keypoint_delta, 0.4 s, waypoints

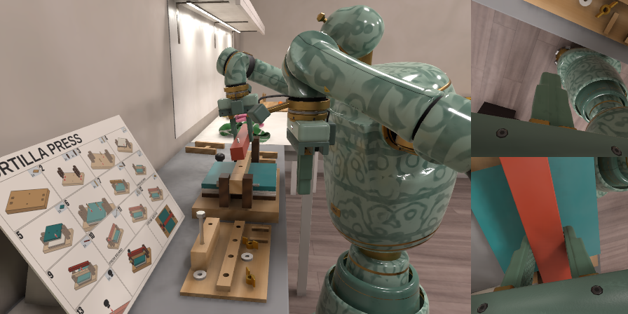R 22 226 945, 14 99 -1, 98 -14 -12, 32. L 117 217 543, 1 100 0, -2 0 100, 0. Base. Camera 397, 0 29 96, 100 1 0

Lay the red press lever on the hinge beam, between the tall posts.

R501510492518497496456508504 L501500501499500503499499494 B500500500
